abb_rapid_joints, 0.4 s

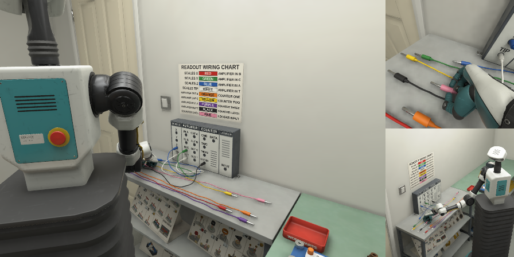R joints 28 -4 51 -19 -37 64, 636 -192 -3, 30 36 -88, 73 -68 -2, 5, tips 17 32 106, 18 62 108, 6 44 74, -10 40 66, -21 39 59. Torso joints 421. Base. Camera -669 -258 595, 95 -17 -28, -18 -98 -2
MoveAbsJ [28.1,-4.4,51.5,-18.9,-36.9,64.0], vmax, fine, tool0;
g_MoveTo 5.4;
Set_thumb [17.4,32.2,106.0];
Set_index [17.9,61.7,107.7];
Set_middle [6.5,43.5,73.8];
Set_ring [-9.8,40.3,66.0];
Set_little [-21.4,39.2,59.4];
Set_torso [420.6];
Set_base [0.0,0.0,0.0];

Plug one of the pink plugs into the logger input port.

MoveAbsJ [28.3,-4.4,50.5,-19.4,-36.2,64.5], vmax, fine, tool0;
g_MoveTo 4.6;
Set_thumb [17.2,34.0,106.1];
Set_index [18.0,59.4,108.1];
Set_middle [6.3,43.7,73.4];
Set_ring [-9.8,40.4,66.0];
Set_little [-20.7,39.5,58.8];
Set_base [0.2,-0.1,0.0];
